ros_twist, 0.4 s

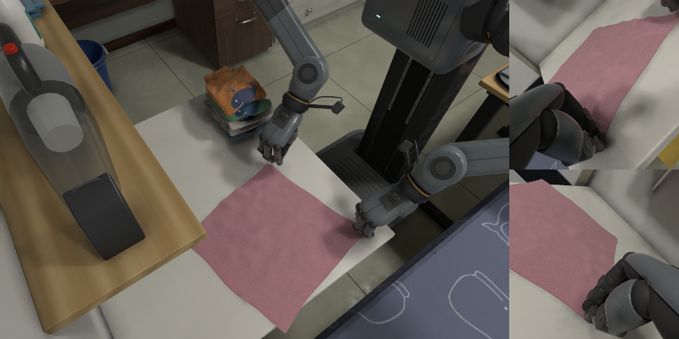R 515 23 782, 2 1 -100, 98 18 2, 0, tips 16 44 122, 24 52 125, 6 51 124, -13 52 121. L 458 270 756, 3 -2 -100, -98 21 -3, 0, tips 15 -44 123, 24 -52 125, 6 -52 124, -13 -47 121. Base. Camera 879 423 1496, -34 -47 -82, -81 58 0

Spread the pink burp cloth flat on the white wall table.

right_twist: {linear: {x: 0.084, y: 0.015, z: -0.016}, angular: {x: 0.01, y: 0.00, z: 0.11}}
right_gripper: {position: 0.000}
right_thumb: {thumb_x: -0.003, thumb_y: -0.025, thumb_z: 0.008}
right_index: {index_x: 0.003, index_y: 0.015, index_z: 0.008}
right_middle: {middle_x: 0.000, middle_y: 0.009, middle_z: 0.002}
right_ring: {ring_x: 0.000, ring_y: 0.000, ring_z: 0.000}
left_twist: {linear: {x: 0.000, y: 0.000, z: 0.000}, angular: {x: 0.00, y: 0.00, z: 0.00}}
left_gripper: {position: 0.000}
left_thumb: {thumb_x: 0.000, thumb_y: 0.000, thumb_z: 0.000}
left_index: {index_x: 0.000, index_y: 0.000, index_z: 0.000}
left_middle: {middle_x: 0.000, middle_y: 0.000, middle_z: 0.000}
left_ring: {ring_x: 0.000, ring_y: 0.000, ring_z: 0.000}
cmd_vel: {linear: {x: 0.000, y: 0.000}, angular: {z: 0.000}}
